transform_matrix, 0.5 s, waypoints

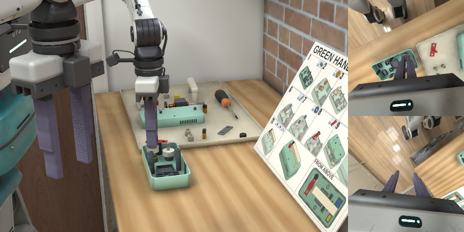R 323 -330 236, 0 0 -100, 52 85 0, 49. L 387 149 60, 0 0 -100, 2 100 0, 6. Base. Camera 529 -1031 574, -7 93 -36, 100 6 -3
right matrix: -0.853 0.523 -0.001 0.323 0.523 0.853 -0.001 -0.330 0.000 -0.002 -1.000 0.236; gripper: 0.049
left matrix: -1.000 0.020 -0.005 0.387 0.020 1.000 -0.002 0.149 0.004 -0.002 -1.000 0.060; gripper: 0.006
base: 0.000 0.000 0.000

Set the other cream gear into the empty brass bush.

left matrix: -1.000 0.020 -0.004 0.387 0.020 1.000 -0.002 0.149 0.004 -0.002 -1.000 0.047; gripper: 0.000
